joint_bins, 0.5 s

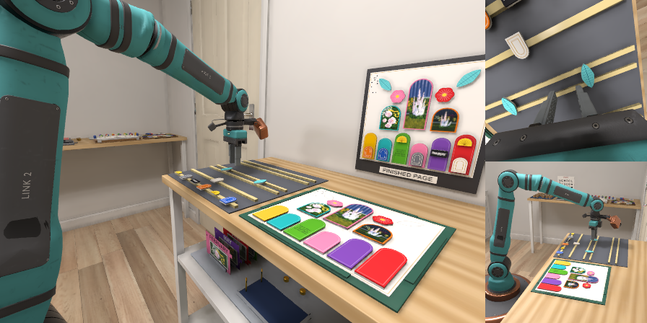R joints 16 7 103 0 70 29, 684 -180 53, 0 -1 -100, 71 71 -1, 37. Base. Camera -111 -457 249, 93 29 -23, 30 -96 1

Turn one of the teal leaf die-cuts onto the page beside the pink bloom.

120 131 125 129 128 139 86 128 128 128
